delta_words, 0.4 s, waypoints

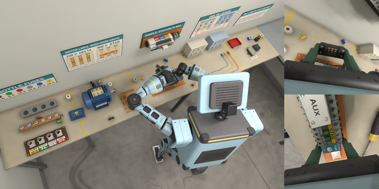R 513 1491 821, 1 100 1, -43 0 90, 56. L 335 1306 808, -8 69 72, 81 -38 45, 63. Base. Camera 1560, 13 91 40, 99 -14 0

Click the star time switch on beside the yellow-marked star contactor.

R right 13 up 42 near 4 tipaway 1 L right 2 down 1 away 1 close 9 B500500500
